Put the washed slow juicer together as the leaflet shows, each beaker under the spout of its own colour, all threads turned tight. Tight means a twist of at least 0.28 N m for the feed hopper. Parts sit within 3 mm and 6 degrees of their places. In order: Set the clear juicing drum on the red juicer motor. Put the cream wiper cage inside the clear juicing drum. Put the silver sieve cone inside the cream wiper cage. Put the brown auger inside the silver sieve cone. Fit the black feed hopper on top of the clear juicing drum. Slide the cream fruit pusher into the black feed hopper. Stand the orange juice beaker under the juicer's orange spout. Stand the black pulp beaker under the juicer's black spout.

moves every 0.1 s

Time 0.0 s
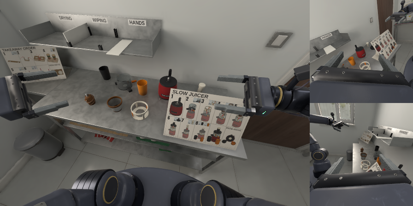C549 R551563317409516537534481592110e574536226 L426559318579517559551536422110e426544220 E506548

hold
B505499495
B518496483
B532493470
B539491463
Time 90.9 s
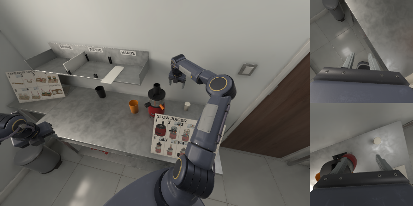C546 R544635421512596525589500455088e567571335 L372631312480595525577500564042e389553223 E471546

R534538498503497498500
R532537498503497499500e521513496
R532537498503497499500
R531539497503497499500
R529539497503497499500
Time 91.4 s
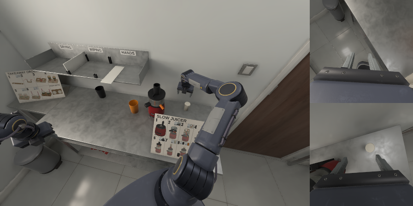C546 R563657421513594530592500461088e578577332 L372631312480595525577500564042e389553223 E471546

R528539497503497499500
R525537497503497499500
R520531498
R512521499501499499500
R506510500
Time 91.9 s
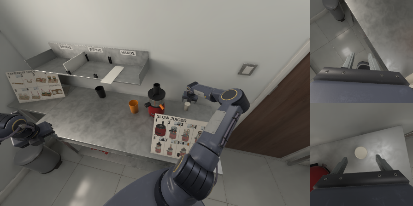C546 R574675420513593534593500465088e584586332 L372631312480595525577500564042e389553223 E471546

R502502499501500500500
hold
hold
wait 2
R499498499
hold
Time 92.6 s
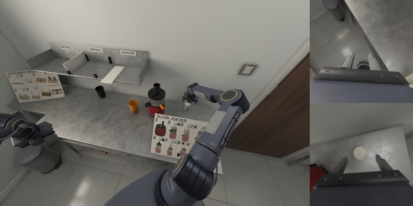C546 R575676420513593535593500465088e584586332 L372631312480595525577500564042e389553223 E471546

R499498499
hold
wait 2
R501508503
R501517507
R501521508
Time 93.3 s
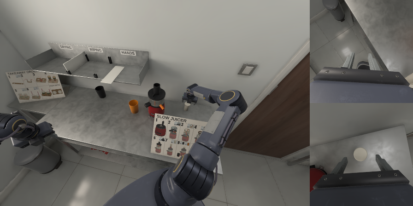C546 R575680422513593535593500465088e584589334 L372631312480595525577500564042e389553223 E471546

R502519507
R502516505
R502511503
R501505501
hold
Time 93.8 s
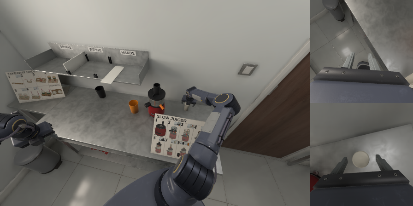C546 R576688425513593535593500464088e583596337 L372631312480595525577500564042e389553223 E471546

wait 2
R500498499500500500460
R500499499500500500460
R500499499500500500460
hold
R499499499501500500460
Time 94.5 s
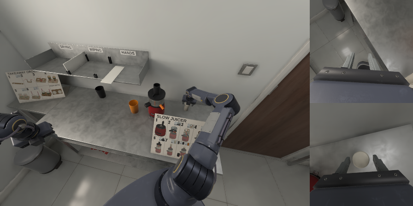C546 R576688425513593535593500465063e583596337 L372631312480595525577500564042e389553223 E471546

R499499499501500500460
R500499499500500500460
R500499499500500500490
R500498499500500500490
R500498499500500500490
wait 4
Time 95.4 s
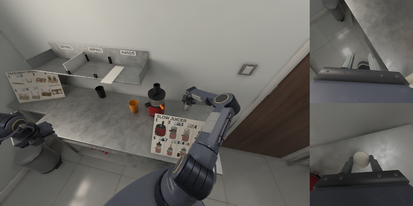C546 R576688425513593535593500465049e583596337 L372631312480595525577500564042e389553223 E471546

R500489499500499500500
R498477499
R494464498500497500500
R489457498500495500500
R484452498500495500500
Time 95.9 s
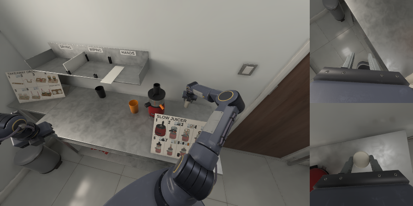C546 R573674425512593536595500469049e583588334 L372631312480595525577500564042e389553223 E471546

R479453497500495500500
R476453497500495500500
R474453497500494500500
R474455497500494500500
R474456497500495500500
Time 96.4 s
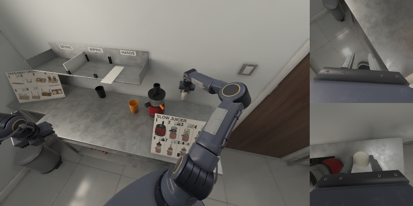C546 R561649424508593537598500479049e579575330 L372631312480595525577500564042e389553223 E471546

R473454497500495500500e491486497
R474456496500495500500
R474457497500495500500
R472455497500494500500
R472456496500494500500
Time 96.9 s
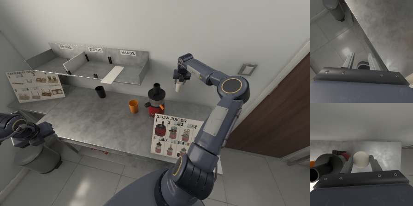C546 R546625423504593537599500489049e573567328 L372631312480595525577500564042e389553223 E471546

R472457496500495500500
R468459495500495500500
R465464494500495500500
R459472493500495500500
R453482492500495500500
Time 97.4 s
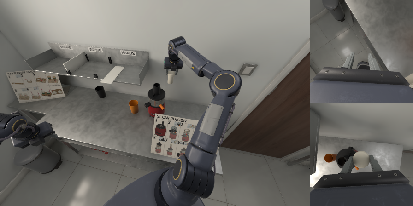C546 R527605420501593537600500499049e563563330 L372631312480595525577500564042e389553223 E471546

R452494492500495500500
R454502493501495501500
R465507494500496501500
R478507496500497500500
R489505497
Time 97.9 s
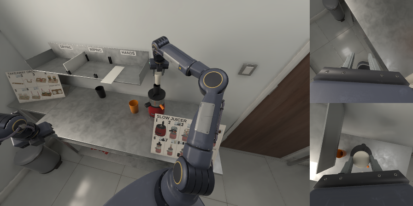C546 R506606418498593537600500507049e554564334 L372631312480595525577500564042e389553223 E471546

R496501498
hold
R501499499
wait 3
R501500499
hold
